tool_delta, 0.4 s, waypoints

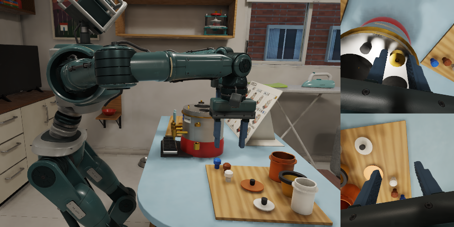R 166 238 649, 0 100 -1, -100 0 -5, 57. L 218 216 1050, 0 100 0, 26 0 -96, 33. Base. Camera 428, 0 24 97, 100 -2 0

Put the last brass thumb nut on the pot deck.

R500500500 L500497478500500501506 B500500500
